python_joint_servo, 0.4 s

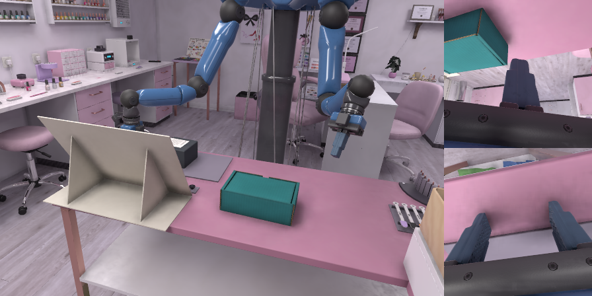R joints 36 24 70 0 -94 -126, 482 -513 15, 0 0 -100, -100 0 0, 76. L joints 14 16 106 19 -92 -40, 608 268 181, 52 -21 -83, 50 86 10, 0. Torso joints 708. Base. Camera 1536 164 546, -89 -25 -39, -28 96 4
right.servo_j([0.635, 0.417, 1.217, -0.005, -1.633, -2.205])
right.gripper.move(0.076)
left.servo_j([0.239, 0.272, 1.845, 0.337, -1.610, -0.696])
left.gripper.move(0.000)
torso.move(0.708)
base.move(0.000, 0.000, 0.000)

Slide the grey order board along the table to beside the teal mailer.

right.servo_j([0.634, 0.420, 1.198, -0.004, -1.617, -2.203])
left.servo_j([0.238, 0.273, 1.844, 0.335, -1.610, -0.695])
